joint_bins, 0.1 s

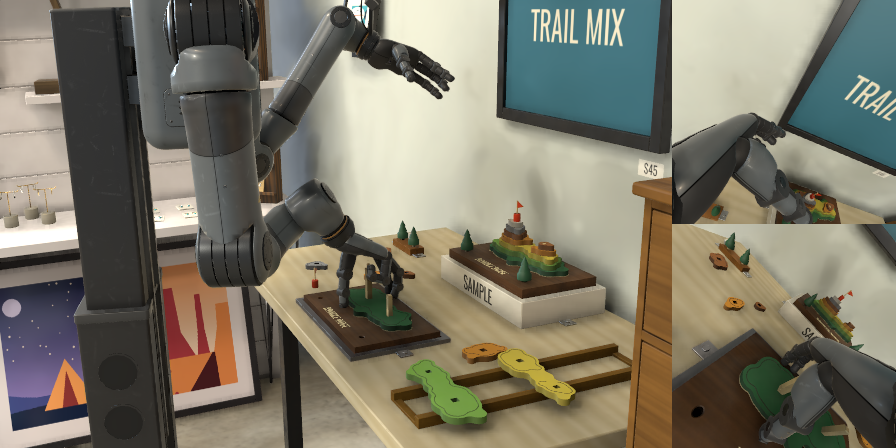R joints 1 8 -76 94 -33 -69 62, 315 121 35, 4 -7 -100, 94 35 2, 86, tips 17 -5 123, 28 98 125, 6 97 125, -13 42 59. L joints 1 18 35 135 50 -90 60, 490 378 405, 43 -72 -54, -79 -60 17, 96, tips 17 13 122, 29 -106 123, 6 -107 125, -18 -107 121. Torso joints 834. Base. Camera 111 -1261 566, 10 96 -27, 99 -11 -3

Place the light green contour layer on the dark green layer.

128 129 128 129 128 128 128 224 128 129 128 128 128 128 128 128 128 128 128 131 128 128 128 128 128 128 128 255 128 128 128 128 128 128 128 128 128 128 128 128 128 128 128 128
